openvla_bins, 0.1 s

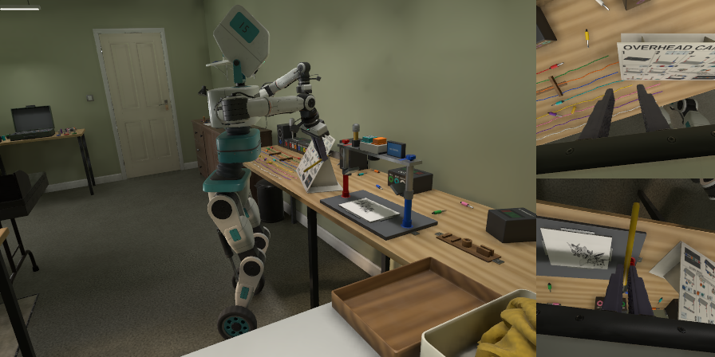R 229 -89 1412, 35 75 55, -46 -37 80, 8. L 220 -382 2006, 7 95 29, 20 27 -94, 39. Base. Camera 576, -7 -95 -29

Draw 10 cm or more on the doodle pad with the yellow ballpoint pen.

130 131 129 136 138 135 0 128 128 128 128 128 128 79 128 128 128
